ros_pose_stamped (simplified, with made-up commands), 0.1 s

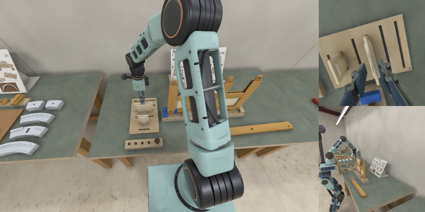R 505 197 139, 0 0 -100, 100 -1 0, 26. Base. Camera -5 129 728, 61 -5 -79, -8 -100 0
pose: {position: {x: 0.5052, y: 0.1973, z: 0.1388}, orientation: {x: 0.711, y: 0.704, z: 0.000, w: 0.002}}
gripper: {position: 0.0261}
base: {forward: 0.0000, left: 0.0000, turn_left: 0.000}

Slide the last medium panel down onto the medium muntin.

pose: {position: {x: 0.5052, y: 0.1976, z: 0.1367}, orientation: {x: 0.710, y: 0.704, z: 0.001, w: 0.001}}
base: {forward: -0.0001, left: -0.0001, turn_left: 0.000}
